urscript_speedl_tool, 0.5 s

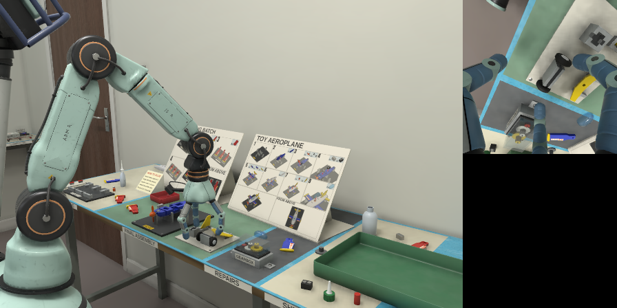R -98 457 1108, 0 100 0, 69 0 72, 89, tips 0 -53 147, 46 26 146, -46 26 147. Base. Camera 518, 0 21 98, 100 2 0

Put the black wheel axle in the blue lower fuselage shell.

speedl(in_tool([0.001, -0.002, 0.024, 0.00, 0.00, 0.00]), a=5)
rq_move(94)
set_thumb([0.000, 0.000, 0.000])
set_index([0.000, 0.000, 0.000])
set_middle([0.000, 0.000, 0.000])
set_base([0.000, 0.000, 0.000])
